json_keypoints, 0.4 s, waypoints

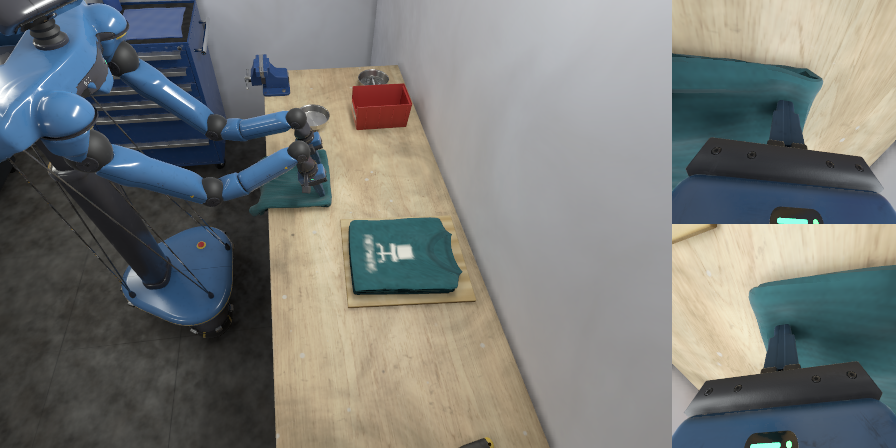R 702 -98 904, 33 -1 -94, -94 3 -33, 0. L 707 72 903, 33 -1 -94, 94 -2 33, 0. Base. Camera 597 -1021 1991, 10 57 -81, 99 -14 3
{"right": {"points": [662.7, -97.3, 1017.0, 711.5, -98.4, 907.0, 692.7, -97.9, 900.4]}, "left": {"points": [667.6, 73.2, 1016.3, 716.5, 71.8, 906.2, 697.6, 72.2, 899.7]}, "base": [0.0, 0.0, 0.000]}

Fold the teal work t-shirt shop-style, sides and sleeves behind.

{"right": {"points": [674.4, -97.7, 1013.3, 723.7, -98.8, 903.5, 704.9, -98.2, 896.8]}, "left": {"points": [680.0, 72.6, 1013.2, 728.7, 71.1, 903.1, 709.8, 71.6, 896.6]}, "base": [0.1, -0.1, 0.000]}
